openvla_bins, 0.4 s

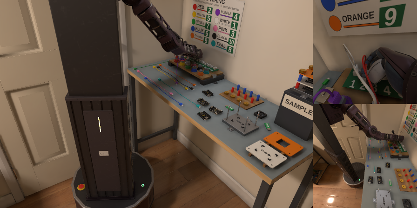R 254 -332 1629, -24 17 96, 90 -34 28, 2, tips 16 28 90, 16 48 91, 6 37 53, -8 36 47, -18 35 43. Base. Camera 1446, 1 -85 -53

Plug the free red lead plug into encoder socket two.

127 129 129 118 123 111 1 128 128 128 128 128 128 128 128 128 128 128 128 128 128 128 128 128 128
